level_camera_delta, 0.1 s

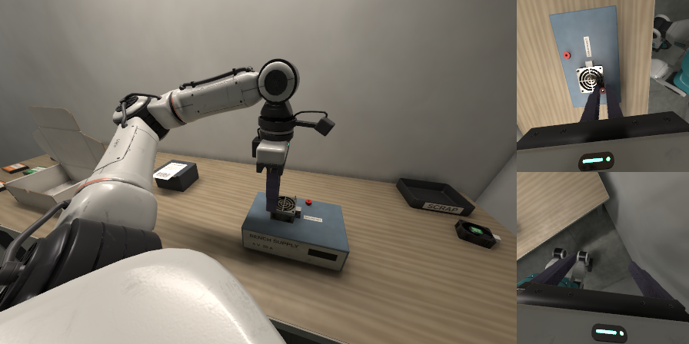R 449 95 -156, 0 100 0, 58 0 -81, 128. L 34 273 319, 0 100 0, -24 0 -97, 15. Base. Head 54 30. Camera 400, 0 50 86, 100 0 0

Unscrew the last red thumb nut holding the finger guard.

R500500500 L501500499500446500485 B500500500
